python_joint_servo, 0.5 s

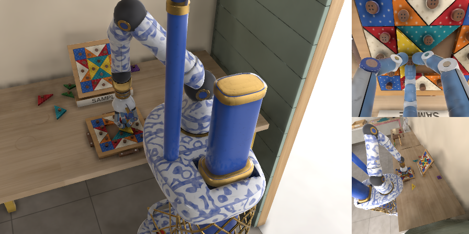R joints -74 36 -32 137 59 22 -70, 273 213 43, -2 -1 -100, 51 86 -2, 8, tips 0 -12 146, 11 6 146, -10 6 146. Torso joints 577. Base. Camera -840 502 1107, 68 -31 -67, -39 -92 4
arm.servo_j([-1.287, 0.636, -0.556, 2.396, 1.037, 0.386, -1.225])
arm.gripper.move(0.008)
arm.move_thumb(0.000, -0.012, 0.146)
arm.move_index(0.011, 0.006, 0.146)
arm.move_middle(-0.010, 0.006, 0.146)
torso.move(0.577)
base.move(0.000, 0.000, 0.000)

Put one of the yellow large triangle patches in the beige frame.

arm.servo_j([-1.239, 0.655, -0.502, 2.398, 1.088, 0.350, -1.278])
arm.gripper.move(0.000)
arm.move_thumb(0.000, -0.002, 0.141)
arm.move_index(-0.001, -0.002, 0.139)
arm.move_middle(0.002, -0.001, 0.139)
